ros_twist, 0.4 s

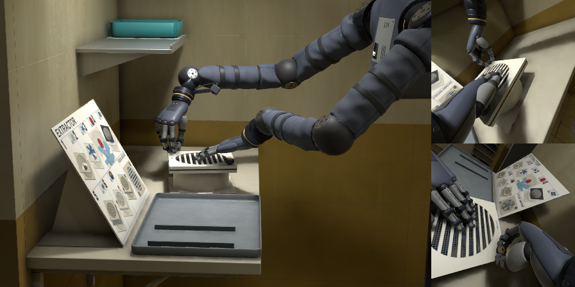R 634 -283 100, 0 -1 -100, 60 80 -1, 17, tips 15 29 124, 24 61 125, 6 63 125, -10 40 61, -21 40 55. L 482 -161 50, 8 -19 -98, -77 61 -18, 30, tips 55 -104 75, 27 -144 97, 5 -154 100, -18 -146 96, -40 -122 85. Camera 710 1782 563, -9 -97 -21, -100 9 1

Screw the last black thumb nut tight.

right_twist: {linear: {x: 0.001, y: 0.001, z: -0.001}, angular: {x: 0.00, y: 0.01, z: -1.67}}
right_gripper: {position: 0.002}
right_thumb: {thumb_x: 0.000, thumb_y: 0.007, thumb_z: -0.002}
right_index: {index_x: -0.001, index_y: -0.004, index_z: -0.002}
right_middle: {middle_x: 0.000, middle_y: -0.005, middle_z: -0.001}
right_ring: {ring_x: 0.000, ring_y: 0.001, ring_z: -0.007}
right_little: {little_x: -0.001, little_y: 0.002, little_z: -0.006}
left_twist: {linear: {x: 0.000, y: 0.000, z: 0.000}, angular: {x: 0.00, y: 0.00, z: 0.00}}
left_gripper: {position: 0.028}
left_thumb: {thumb_x: 0.000, thumb_y: 0.000, thumb_z: 0.000}
left_index: {index_x: 0.000, index_y: 0.000, index_z: 0.000}
left_middle: {middle_x: -0.002, middle_y: 0.005, middle_z: 0.007}
left_ring: {ring_x: -0.001, ring_y: -0.005, ring_z: -0.003}
left_little: {little_x: 0.000, little_y: 0.000, little_z: 0.000}
